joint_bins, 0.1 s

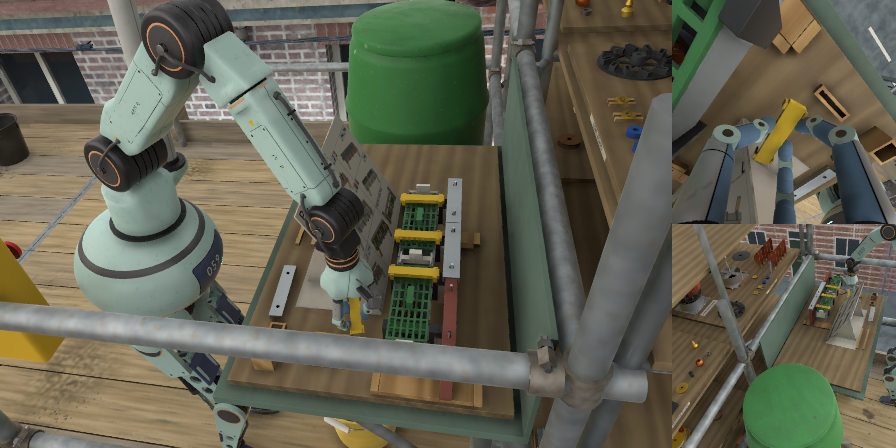R joints 19 35 107 6 31 143, 457 -159 103, 3 1 -100, -97 -22 -4, 25, tips 0 -19 148, 17 12 147, -18 12 147. Torso joints 310. Base. Camera 620 -771 879, -21 73 -65, 98 18 -11

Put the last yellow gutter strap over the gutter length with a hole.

129 122 126 127 138 101 18 128 128 128 128 128 128 128 128 128 128 128 128 128
